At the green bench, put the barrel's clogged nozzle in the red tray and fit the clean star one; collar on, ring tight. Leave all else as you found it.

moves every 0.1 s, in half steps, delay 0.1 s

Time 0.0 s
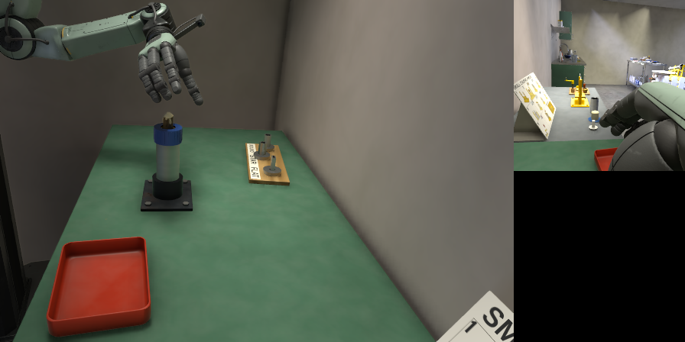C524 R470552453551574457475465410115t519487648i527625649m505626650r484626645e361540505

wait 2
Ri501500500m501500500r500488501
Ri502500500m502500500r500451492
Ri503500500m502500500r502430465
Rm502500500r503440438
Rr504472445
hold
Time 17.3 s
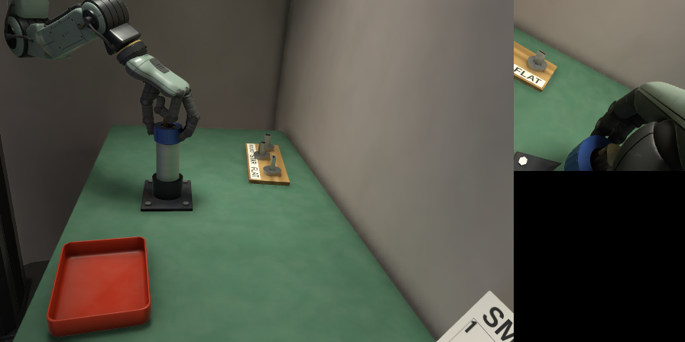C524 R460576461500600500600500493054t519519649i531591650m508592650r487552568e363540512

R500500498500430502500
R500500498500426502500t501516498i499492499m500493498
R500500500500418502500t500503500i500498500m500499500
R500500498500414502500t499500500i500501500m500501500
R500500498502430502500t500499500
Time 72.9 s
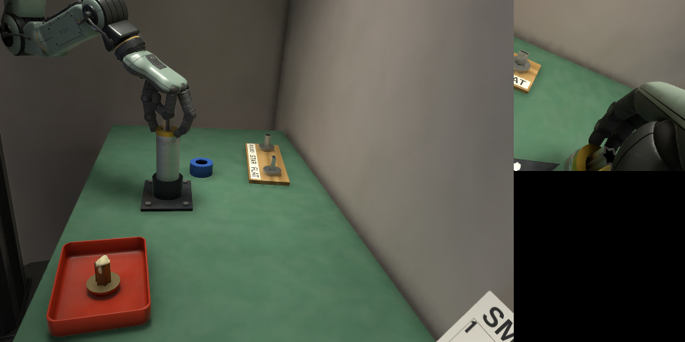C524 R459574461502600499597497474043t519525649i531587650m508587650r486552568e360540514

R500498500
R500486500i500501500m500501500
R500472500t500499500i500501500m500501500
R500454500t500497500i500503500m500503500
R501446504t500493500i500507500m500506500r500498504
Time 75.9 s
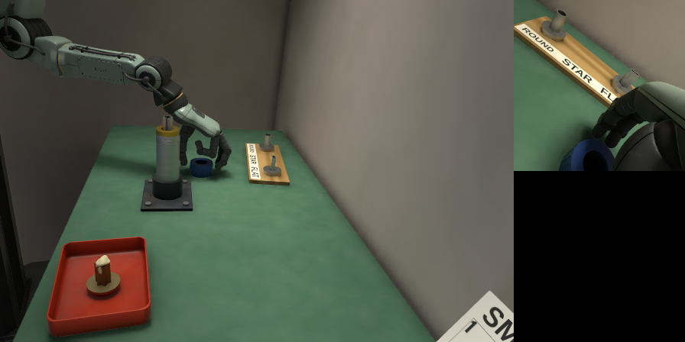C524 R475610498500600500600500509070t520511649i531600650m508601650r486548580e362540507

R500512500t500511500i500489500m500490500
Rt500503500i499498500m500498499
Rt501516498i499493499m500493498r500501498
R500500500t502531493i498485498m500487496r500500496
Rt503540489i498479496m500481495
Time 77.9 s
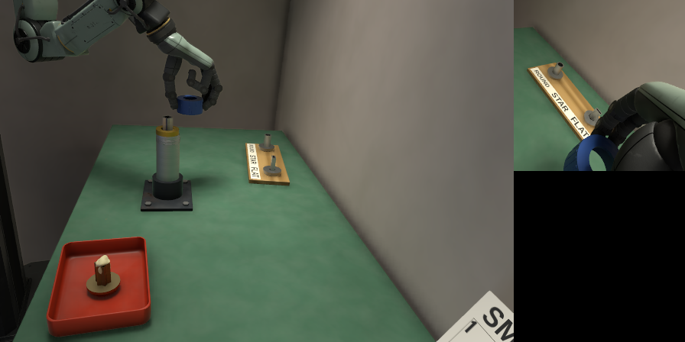C524 R467563480501600500591499542053t519519648i531592650m508591650r486552567e373541504

R466478413498482502500m500485496
R471500426498486502500t503533493
R478518446500488502500t503532493i498484497m500486496
R489528470498490502500t503530493
R496530493498490502500t503529494i498485498m500487497
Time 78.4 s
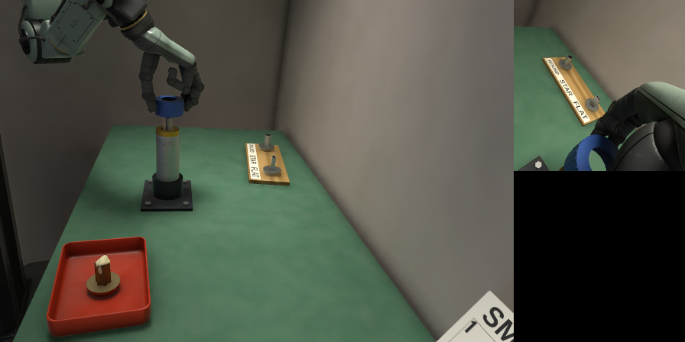C524 R459562461501600500583500555053t519519649i531592650m508591649r486552567e381540495

R500526500t503528494i498486498
R500522500500496500500m500488497
R500514500t503527495
hold
hold
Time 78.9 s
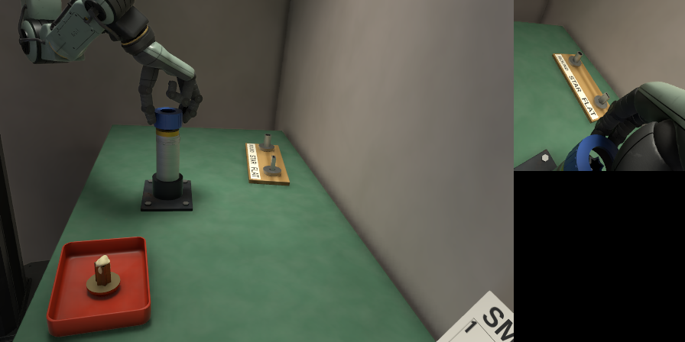C524 R459567461500600500581500559053t520519649i531592650m508592650r486552567e381540496

R500504500498494500500
R500512498500484500500
R500518498500478500500
R500520498500476500500
R500518500500476500500
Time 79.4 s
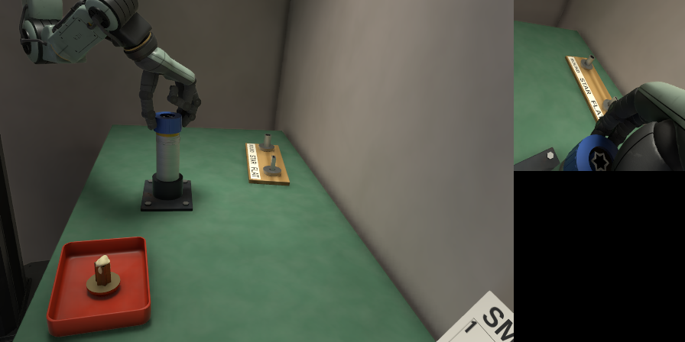C524 R459571461500600500571500570053t520519649i531592650m508592650r486552567e383540494

R500516500500480500500
R500512500500484500500
R500510500500486500500
hold
hold
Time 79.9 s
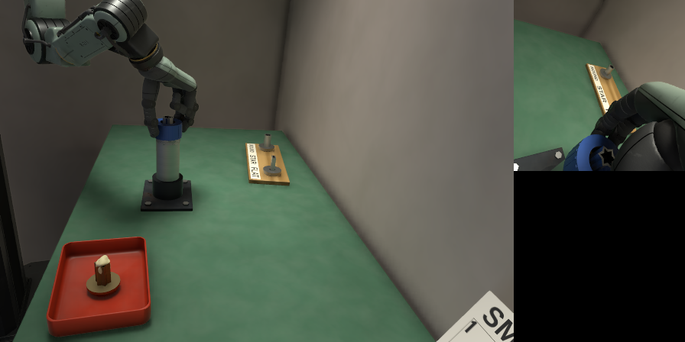C524 R459574461500600500560500580053t520520649i531592650m508592650r486552567e386539491

Rt502527494i499485497m499486496
hold
R498500498500502500500t501526495m500487497
R500498500500516500500t501524495i498486498
R500498500498534500500
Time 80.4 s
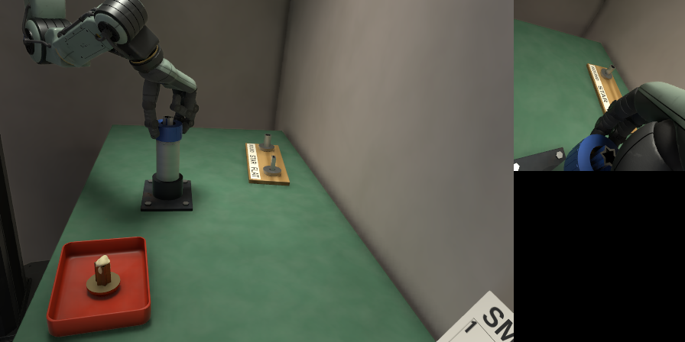C524 R459574461500600500562500579053t520520649i532592650m508592650r486552567e385539491

R500500500498560500500
R498500500500582500500t501523496i498487498m500488497
R498500500500584500500
R500500500498578500500t502523496
R500500500498574498500
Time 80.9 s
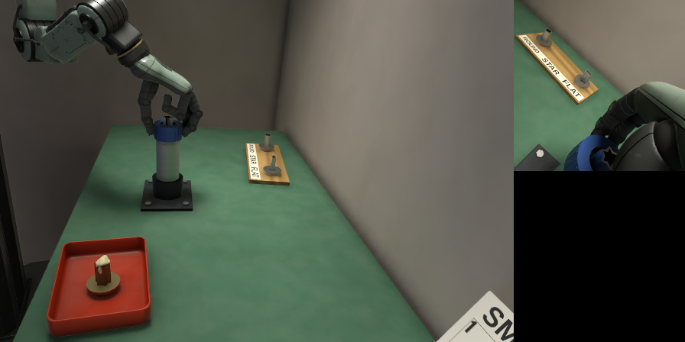C524 R459574461499600500598501518053t519520649i531592650m508592650r486552567e370541506

R500498500498566498500t502524496
R500498500498558500500
R500498500500556500500
R500498500500556498500
R500500500498556498500
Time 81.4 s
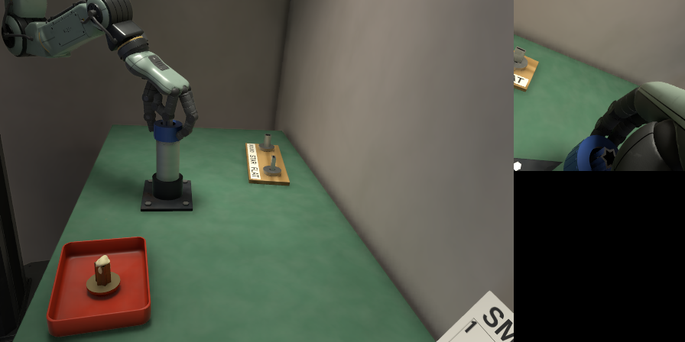C524 R459574461500600500594500466053t519519649i531592650m508592650r486552567e361540512

R500500500500554500500
R500498500500554500500
R500498500500556500500
R500500500500558500500
R500500500500560500500
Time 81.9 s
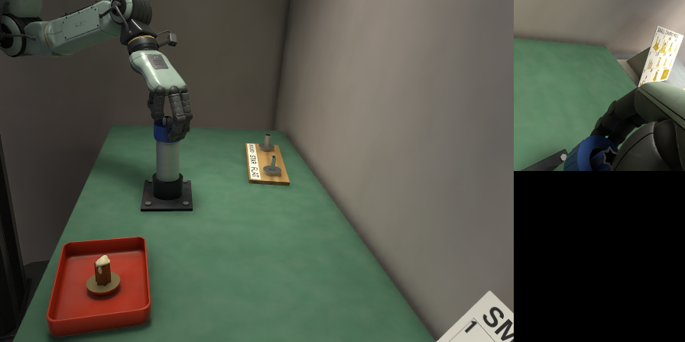C524 R459574461500600500563500422053t519519649i531592650m508592650r486552567e358540510

R500498500500560500500
R500500500500564500500t501512498i499494499m500494498
R500500500500574502500t499500500i500500501m500499500
R500498500500578502500t500499500i500501500m500501500
R500498500500564502500
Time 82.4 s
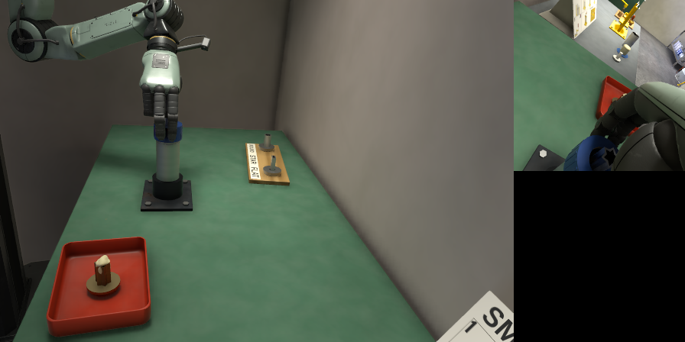C524 R459574461501600499496499400057t518517649i531593651m508593650r486552567e374541505

R500500500500542502500t501500500i500501500m500501500
R500500500500510502500t501500500i500501500m500501500
R500500500500478500500t501496500i500505500m500505500r500500501
R500500498502448500500t501494500i500506500m500507500r500498506
R498500500502428502500m500505500r500497508
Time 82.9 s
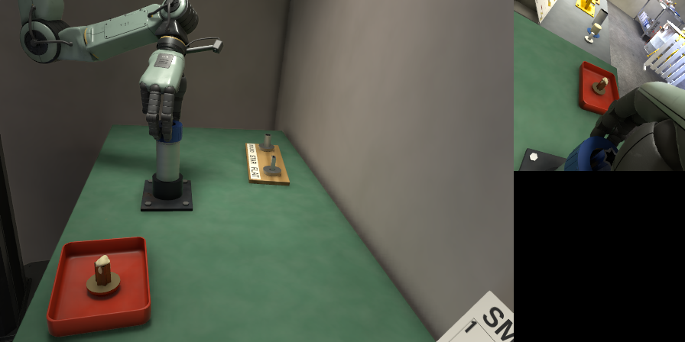C524 R460574461500600500498500400065t519514649i531597650m508598650r486551569e374541505

R498500500500422500500t500498500r500497508
R498500500500428498500i499501500r500499506
R498500500500436498500t500501500r500500504
R500500500500438498500r500500503
R500500500500442498500
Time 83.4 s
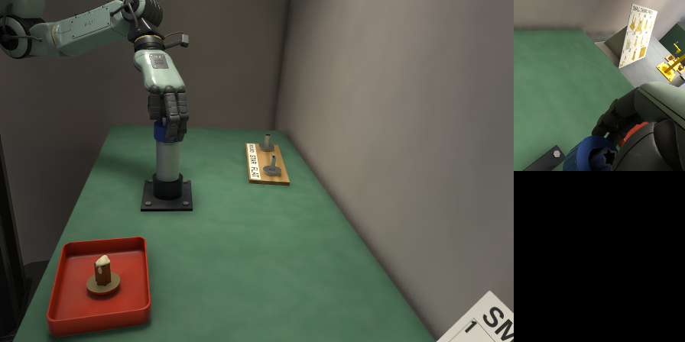C524 R459574461499600500560500420069t519512649i530600650m508600650r486548579e359540509

R500500500500444498500
R500500500500446500500
R500500500500446500500
R500500500500444500500
R500500500500444500500
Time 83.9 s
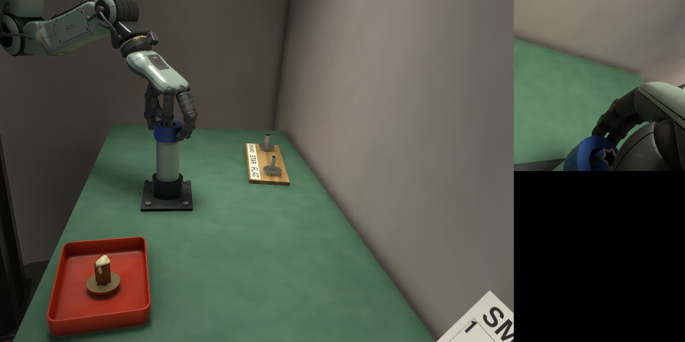C524 R459574461500600499593500463069t519512649i530600650m508600650r486548579e360540513

R500500498502446500500
R500500498502444500500
R500500500500438500500
R500500500500432500500
R500500500500428502500
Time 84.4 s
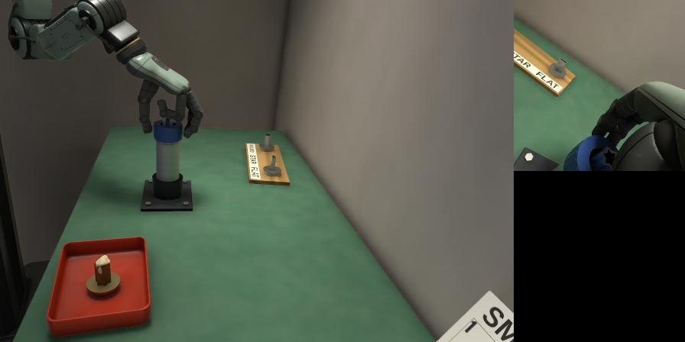C524 R459574461500600499599500514069t519512649i530600650m508600650r486548579e367541509

R500500500500418502500
R500500498500412502500t500501500m500499500
R500500498500428502500t500504500i500496500m500495500
R500500500500452502500t500508500i500493500m500492500
R500500502500486502500t500510500i500490500m500495500
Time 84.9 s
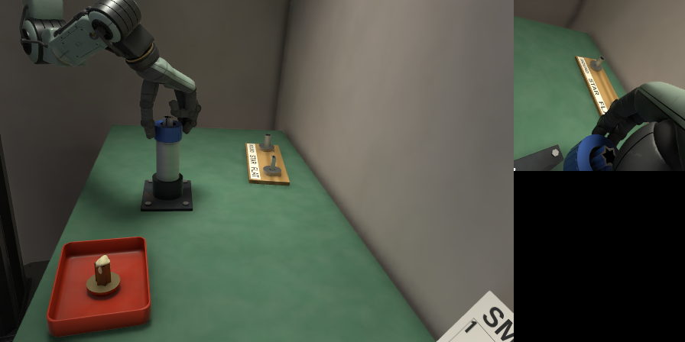C524 R459574461501600499566500575064t519514649i530598650m508597650r486548579e382540494

R500500502500520502500t500504500i500495500m500494500
R498500500500554502500i500498499m500497499
R498500500500580500500t502519497i499491498m500490497r500501498
R498500500500586498500t504535492i499483497m499484495r500500496
R498500500500580498500t505542488i498480496m499480494
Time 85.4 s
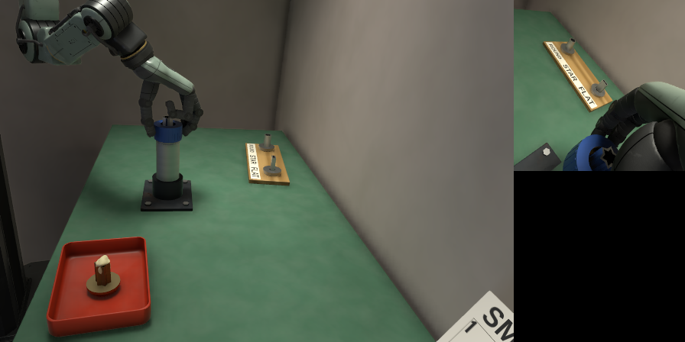C524 R459575461500600500594500535054t518519649i531593650m508592650r486549578e374541503

R498498502500574498500t505540489i498480496r500500497
R500498502500568498500t505541488i498478496m500479494r500500497
R500498502500562498500t505538489i498479496m500480494r500500497
R500498502498558500500t505534492i498481497m500482496r500501497
R502498502498556500500t504528494i498484498m500485497r500501497
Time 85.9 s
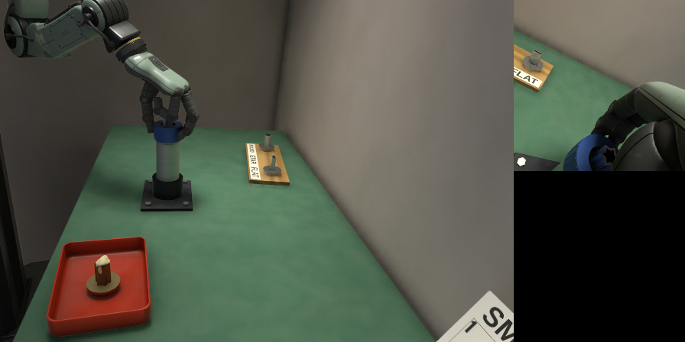C524 R459575461500600500598500478053t518520649i531593650m508592650r486548573e363540512

R502498502500556498500t504523495i498487498m500487497r500501497
R500500502500556498500t503519497i499489499m500490498r500501497
R500500502498556500500t503515498i499492499m500492498r500501497
R502498502498556500500t503516498i499491499r500501498
R502500502500556500500t503520497i499490498m500490497r500502499
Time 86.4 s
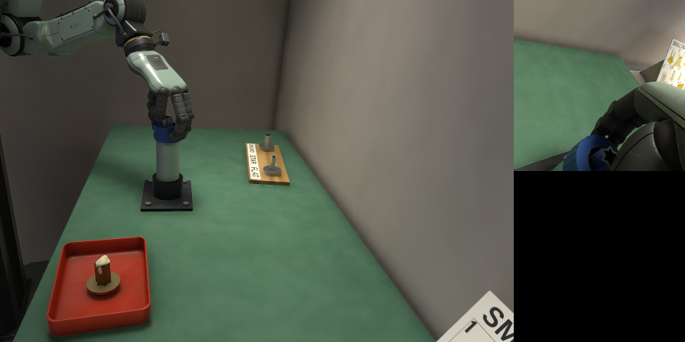C524 R459575461500600500569500428054t519518649i531592650m508592650r486551568e358540510

R500500502500560500500t504526495i498487498m500488497
R502498502500562500500t504530494i498486497m500486496
R502500502500564500500t502518498i499491499m500492498
R502500500500572500500t500503500i500498500m500499500r500499500
R502500500500580502500t500499500i500501500m500501500
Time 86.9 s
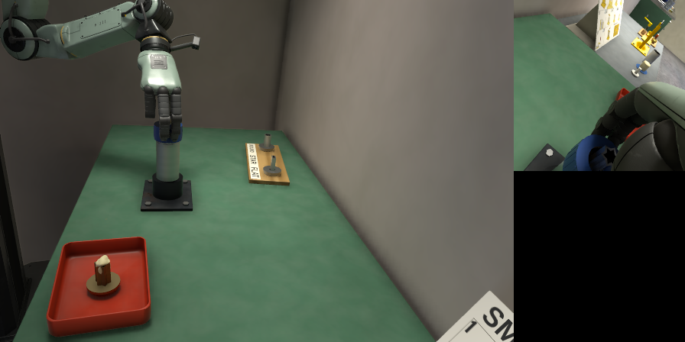C524 R459575461501600500522500402054t519518649i531592650m508591650r486552568e365541506

R502500502498570502500t500499500i500501500
R502498502498550502500i500501500m500501500
R502498500500516502500t501499500i500501500m500501500
R500500500500484502500t501496500i500504500m500504500
R498500500500454500500t501494500i500506500m500508500r500498505
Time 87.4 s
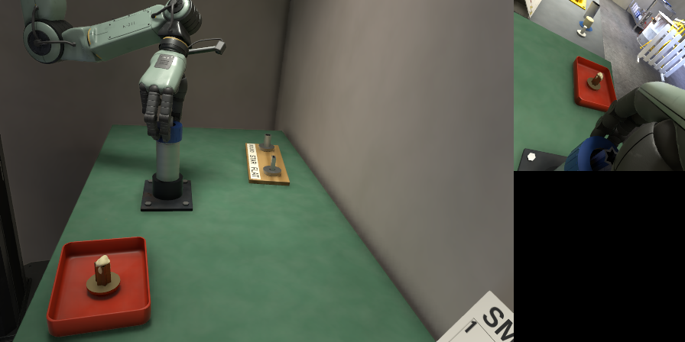C524 R460575461500600500484500401060t518515649i531595650m508595650r486551568e378541504

R498498500500430500500t501496500m500506500r500497507
R498498500500422500500t501499500r500497508
R500500500500428498500r500499507
R500500500500436498500
R500500500500438498500r500501503
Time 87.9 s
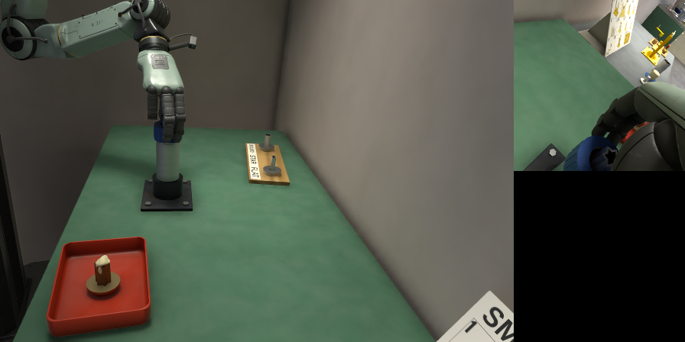C524 R459575461499600500548500412069t519512649i531600650m508600650r486548578e361540508

R500500500500440498500
R500498498500444498500
R498498498500446498500
R500500500500446500500
R500500500500446500500
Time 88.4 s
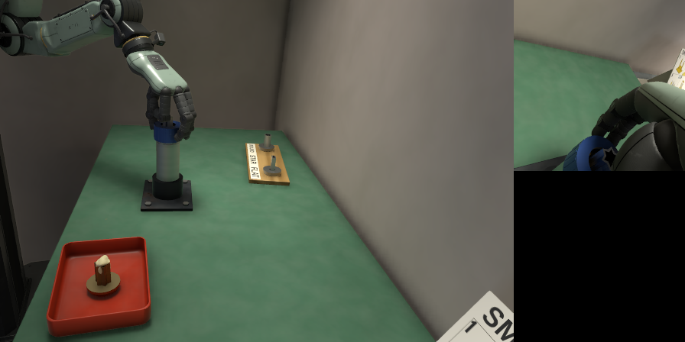C524 R459575461500600500584500446069t520512649i531600650m508600650r486549579e358540512

R500500500500446500500
R500500498500444500500
R500500498500444500500
R500500500500438500500
R500500500500432502500
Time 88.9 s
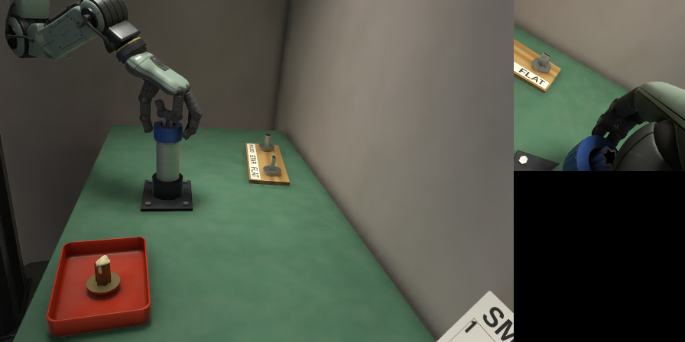C524 R459575461500600499600500498069t520512649i531600650m508600650r486549579e364540511

R500500498500430502500
R500500498502422502500
R500500500502412502500t500501500m500499500
R502500500500422502500t500504500i500496500m500496500
R502500500500446502500t500508500i500493500m500493500
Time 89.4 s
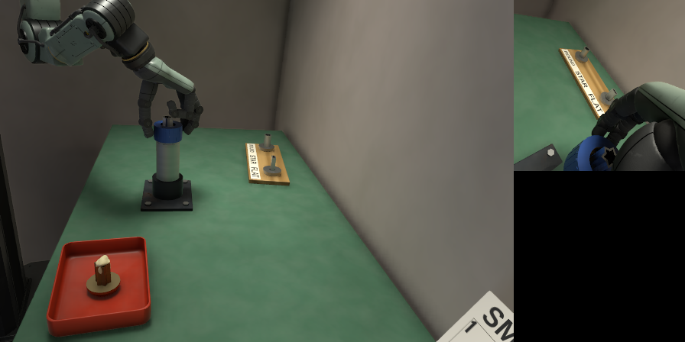C524 R459575461501600499570500571067t520513649i531599650m508599650r486549579e382540494

R500500500500470502500t500510500i500495500m500495500
Rt500504500i500495500m500495500
Rt500499500i500499500m500499500
Rt501515498i499491499m500492498r500500498
Rt502532493i498484497m500485495r500500496
R498500500500508500500t503541489i498479496m499480494
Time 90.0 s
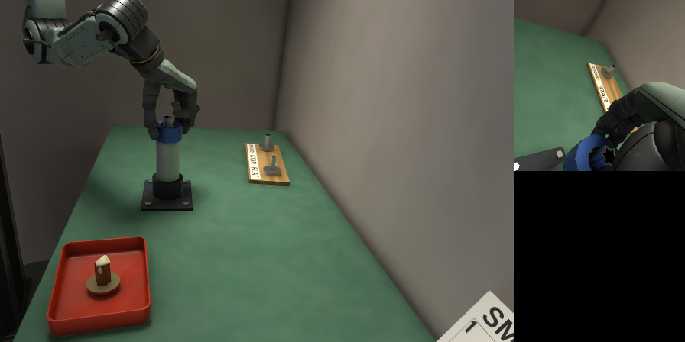C524 R460575461500600499560500580055t520519649i531594650m508593650r486549578e385539492

R498500500500524500500r500500497
R498500502500550500500t504541488i498477496m499479494r500500497
R500500502500576500500t504540489i498478496r500500497
R500500500500586500500t504536490i498481496m500482495r500501497
R500500500500580498500t503532492i498483497m501485496r500501497
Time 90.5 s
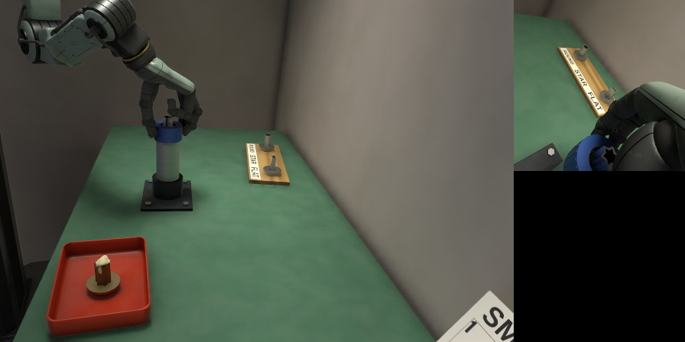C524 R459575461499600500589501545053t519520649i531592650m507592649r486549573e374541502

R500500502498574498500t503527494i499486498m501487497r500501497
R500500500498570498500t503523496i499488498m500489498r500501497
R500500500500562498500t503521496i499489498m500490498r500501497
R500500502500558498500t502520497i498490499r500501498
R500500502498556498500r500501499
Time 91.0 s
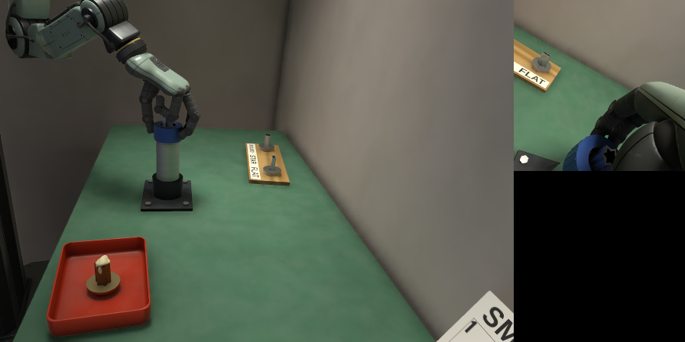C524 R459575461500600500599500486054t519519649i531593650m508592650r486551569e364540511

R500500500498556500500t503525495i498487498m500488497
R500500500500556500500t503529494i499485498m500487497
R500500500500554498500t503530493i499484497m499486496
R500500502500554500500t503531493
R502500502500556500500
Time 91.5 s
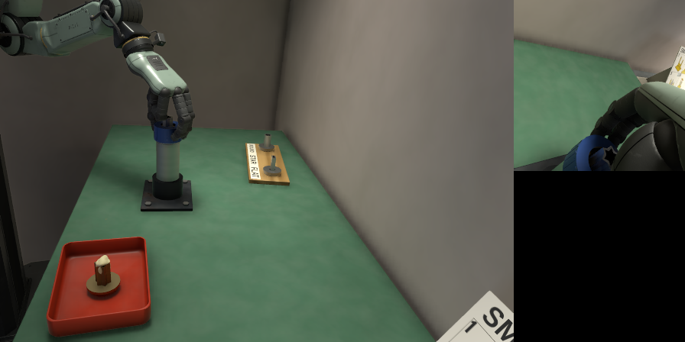C524 R459575461500600500578500437053t519519649i531592650m508592650r486551568e357540512

R502500500498558500500t503530494
R502500500500560500500
R502500500500562500500t502520497i498490499m500491498
R502500500500570502500t501506500i500497500m500497500
R502500500500580502500t500500499i500501500m500501500
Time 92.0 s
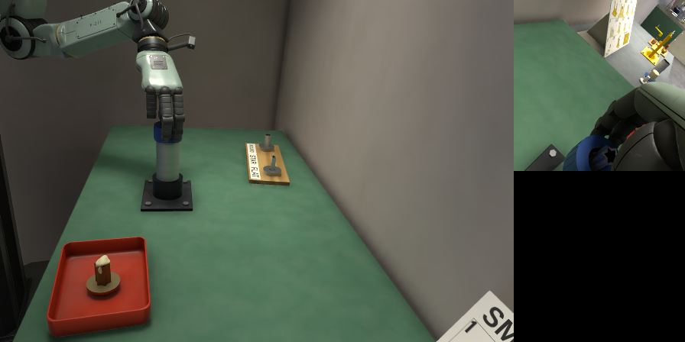C524 R459575461501600500525500403054t519519649i531592650m507592650r486551568e368541506

R502500500500572502500t500500499
R502500500500552502500t501500500i500501500m500501500
Rt501500500i500501500m500501500
R500500500500490502500t501498501i500504500m500504500
R500500500500460502500t502494500i500507500m500507500r500498504
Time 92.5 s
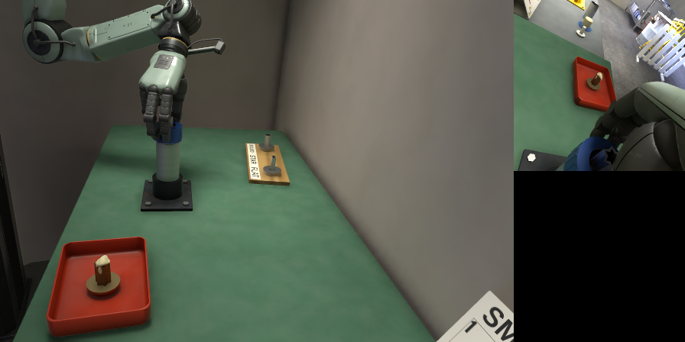C524 R460575461500600499480499402059t518516648i531594650m507594650r486551568e378541504

R498500500500434500500i500505500r500499506
R498500500500422500500t500498500m501503500r500499506
R498500500500426500500i499500500r500499507
R500500500500434498500r500499506
R500500500500438498500t500501500r500499504
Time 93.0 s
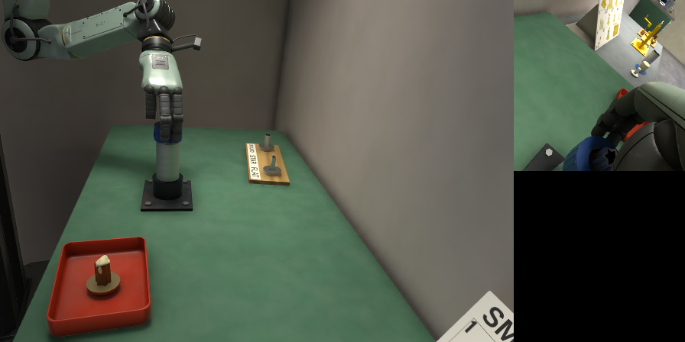C524 R459575461499600499541500409069t519512649i531600650m508600650r486549576e362540508

R500500500500440500500r500499502
R500500500502442500500
R500500500502444498500
R500500500500446498500
R500500500500446500500
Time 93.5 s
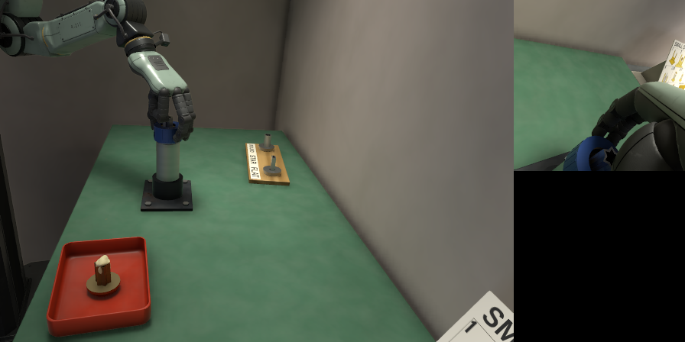C524 R459575461500600500583500445068t519512649i530600650m508600650r486548579e358540512

R500500500500446500500
R500500498500446500500
R500500498500444500500
R500500500500438500500
R500500500500434500500
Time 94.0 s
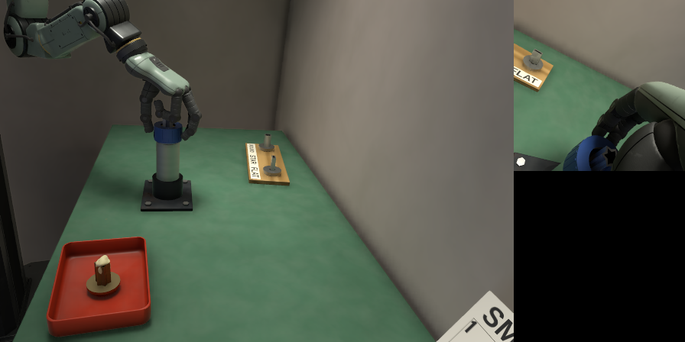C524 R459575461500600499600500496068t519512649i530599650m508600650r486548579e366541510

R500500498500430502500
R500500498500422502500
R500500500500414502500
R500500500502420502500t500503500i500497500m500497500
R500500500502442502500t500507500i500494500m500493500
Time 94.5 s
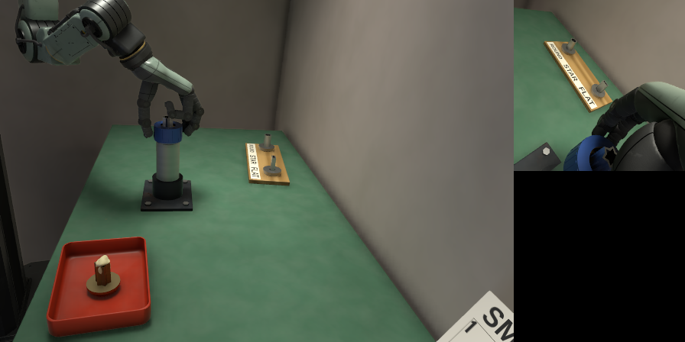C524 R459575461501600499577500564068t519512649i530599650m508600650r486548579e381540495

R500500500500472502500t500510500i500495500m500495500
R500500500500506502500t500504500i500495500m500495500
R498500500500540502500t500498500i500499500m500495500
R498500502500570502500t501512498i500493499m500493498r500500499
R498500500500586500500t503529494i499486497m499487496r500500497
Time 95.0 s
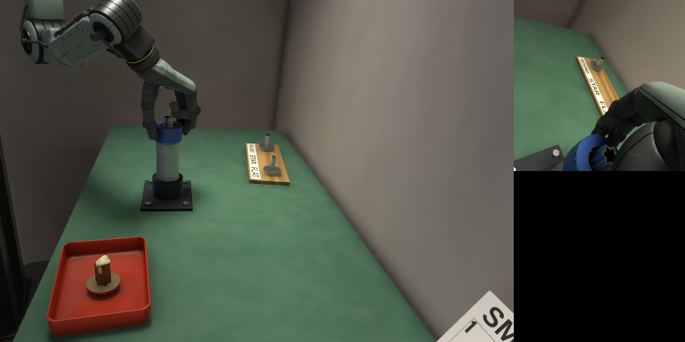C524 R459575461500600500578500563057t519517649i531594650m508593650r486548579e378540498

R498500500500584498500t504542489i498479496m499481494r500500496
R500500500498576498500
R500500500498570500500t504542488i498478496m500479494r500500497
R500500500498564500500t504540489i498479496r500500497
R500500500500560498500t504537491i498480497m500481495r500501497
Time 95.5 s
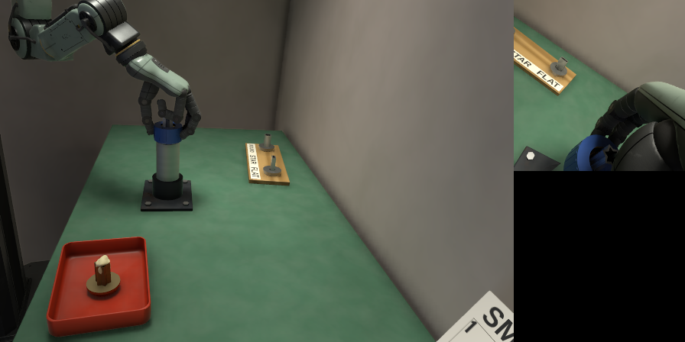C524 R459575461499600500600501500053t519520648i531592650m508592649r486548575e366541510

R500500500500556498500t503532492i498483497m499484496r500501497
R500500500498556498500t503526495i498487498m499488497r500501497
R500500500498556500500t503521497i498490499m499490498r500501497
R500500500500554500500t502517497i498491498m500492498r500501497
R500500500500554498500t502516498i499492499
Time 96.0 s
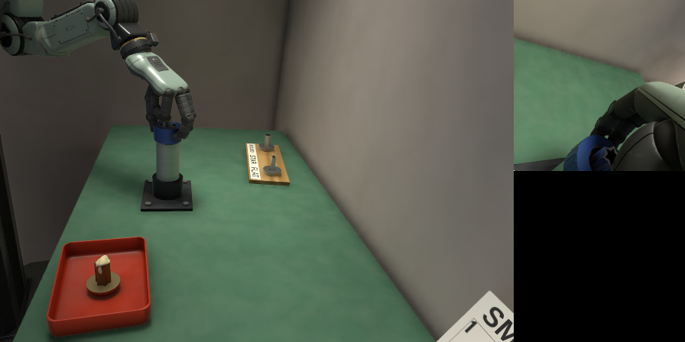C524 R459575461500600500582500443054t519519649i531592650m508592650r486550570e357540512

R500500500500556500500t502518497i499491498m500491498r500501498
R500500500500558500500t502525495i499487498m500488497r500502499
R502500500500560500500t502530493i498485497m500485496
R502500500500562500500t502526495i498487498m500488497
R502500500500568500500t501510499i499495499m500495499r500499500
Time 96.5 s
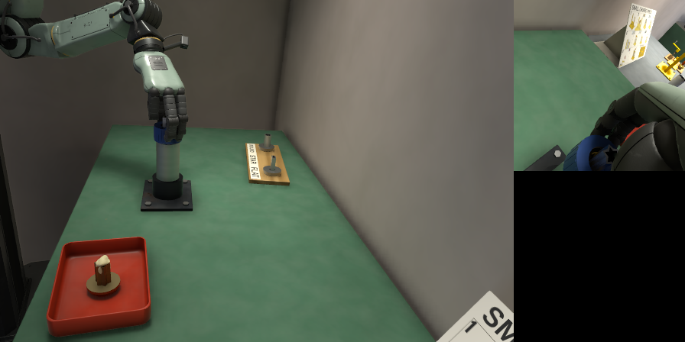C524 R459575461500600500539500408053t519519648i531592650m508592650r486552567e364540507

R502500500500576502500t501499500i500501500m500501500
R502500500500574502500
R502500500500558500500t501499500i500501500m500501500
R500500500500530502500t501500500i500501500m500501500
R500500500500496502500t501498500i500503500m500503500
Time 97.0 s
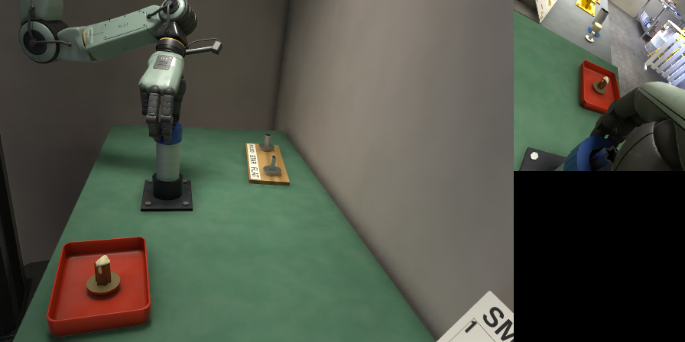C524 R460575461501600499479499402058t519516649i531593650m508594650r486551567e379540504

R500500498502466502500t501494500i500506500m500507500r500499503
R498500498502438500500t501494500m500506500r500499506
R498500500500422500500t500497500r500498509
R498500502500424500500r500498508
R500500502500434498500t500501500r500499506
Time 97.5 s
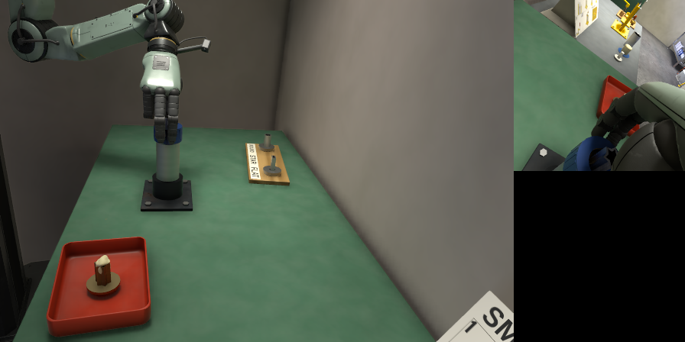C524 R459575461499600500527500404069t520511649i531599650m508600650r486549575e365541506

R500500500500438498500
R500500500500438498500
R500500500500442498500
R500500500500446498500
R500498500500446498500
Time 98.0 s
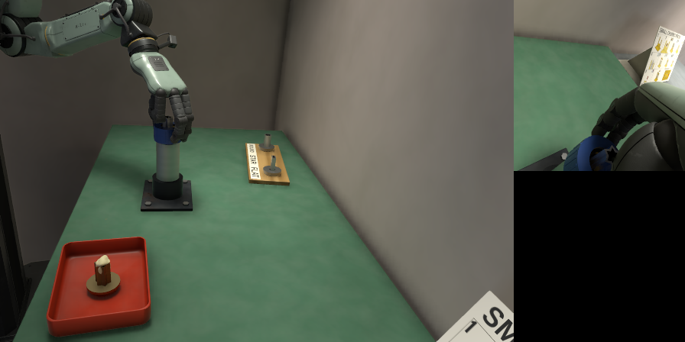C524 R459575461500600499575500434069t520512649i531599650m508600650r486548579e357540512

R500500498502446500500
R500500498502444500500
R500500500500444500500
R500500500500446500500
R500500500500442500500
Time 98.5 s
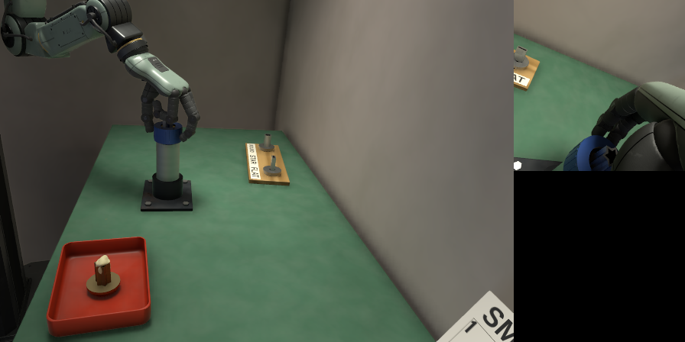C524 R459575461500600499597500477069t520512649i531599650m508600650r486548579e361540512

R500500498500434500500
R500500498500430502500
R500500500500424502500
R500500500500416502500
R500500498500416502500t500503500i499497500m500497500
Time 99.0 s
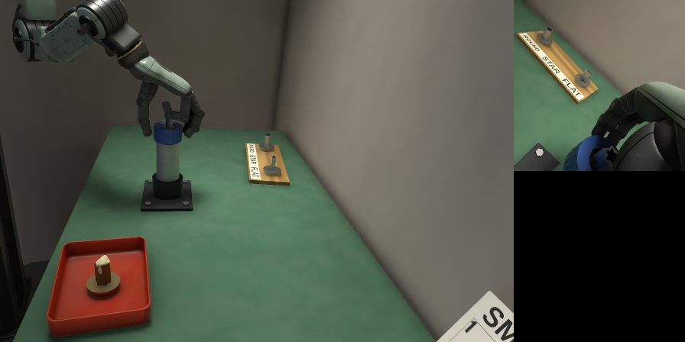C524 R459575461501600499588500548069t520512649i531599650m508600650r486548579e377540499

R502500498500436502500t500506500i499495500m500494500
R500500500500460502500t500510500i500495500m500491500
R498500502500482502500t500505500i500495500m500495500
Rt500504500i501500500m500499500
Rt500509499i500495500m500495499
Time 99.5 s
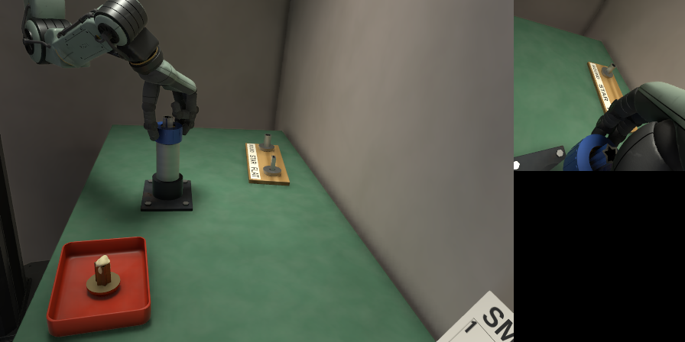C524 R460575461501600499560500580057t520518649i531595650m508594650r486548579e385539492

Rt502526495i499488498m500487496r500500497
R500500500500504502500t504540490i498480497m499480494
R500500502500518502500t504540489i498480496m499480494r500500496
R500500502500538500500t504542488i498478496m499478494r500500497
R498500500500566498500t504541488i498479496m500480494r500500497
